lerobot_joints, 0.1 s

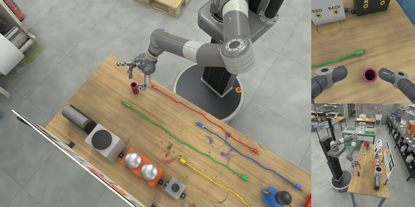R joints -49 73 -67 138 -19 -73 -172, 568 -108 148, 64 -9 -77, -13 -99 1, 55, tips 0 -40 163, 30 124 157, 0 38 166, -30 125 157. Torso joints 943. Base. Camera 824 460 1297, -21 -32 -92, -75 66 -7
{"j1.pos": -48.8, "j2.pos": 72.5, "j3.pos": -66.8, "j4.pos": 138.0, "j5.pos": -18.8, "j6.pos": -72.9, "j7.pos": -171.9, "grip.pos": 36, "thumb_x.pos": 0.0, "thumb_y.pos": -40.1, "thumb_z.pos": 163.5, "index_x.pos": 30.3, "index_y.pos": 124.3, "index_z.pos": 157.3, "middle_x.pos": 0.0, "middle_y.pos": 38.1, "middle_z.pos": 166.2, "ring_x.pos": -30.3, "ring_y.pos": 124.6, "ring_z.pos": 157.0, "t1.pos": 942.9, "forward.pos": 0.0, "left.pos": 0.0, "turn_left.pos": 0.0}

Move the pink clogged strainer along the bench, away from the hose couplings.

{"j1.pos": -44.9, "j2.pos": 80.7, "j3.pos": -66.5, "j4.pos": 137.2, "j5.pos": -6.2, "j6.pos": -89.4, "j7.pos": -173.2, "grip.pos": 37, "thumb_x.pos": 0.0, "thumb_y.pos": -40.4, "thumb_z.pos": 163.5, "index_x.pos": 30.3, "index_y.pos": 124.5, "index_z.pos": 157.1, "middle_x.pos": 0.0, "middle_y.pos": 38.1, "middle_z.pos": 166.4, "ring_x.pos": -30.3, "ring_y.pos": 124.5, "ring_z.pos": 157.2, "t1.pos": 943.6, "forward.pos": 0.0, "left.pos": 0.0, "turn_left.pos": 0.0}
